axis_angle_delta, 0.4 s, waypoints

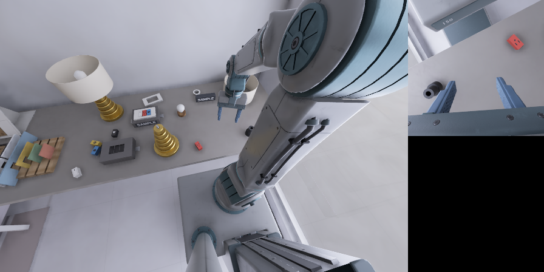R 349 -55 169, -17 8 -98, 36 93 1, 67. Base. Head -12 59. Camera -10 136 657, 51 -11 -85, -21 -98 0

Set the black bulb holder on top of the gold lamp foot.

position: -0.7 -12.9 -3.2; rotation: -0.15 -0.53 0.83 16.9
base: 0.0 0.0 0.0
head: -0.1 -0.2
